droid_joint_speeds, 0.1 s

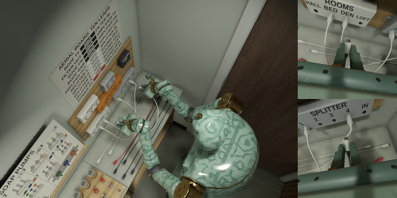R joints 37 -5 -8 121 39 -131 52, 571 -192 206, 70 -2 -71, -2 -100 1, 14. L joints 43 -8 -30 112 34 -132 74, 570 62 212, 71 2 -70, 3 -100 -1, 13. Torso joints 272. Base. Camera 171 392 1593, 22 -36 -91, -87 -49 -2

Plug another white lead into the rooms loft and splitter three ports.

[0.09, 0.12, -0.19, -0.48, -0.12, 0.58, -0.08, 1.00, 0.20, 0.09, -0.27, -0.62, -0.20, 0.69, -0.03, 1.00, 0.000, 0.000, 0.000, 0.00]
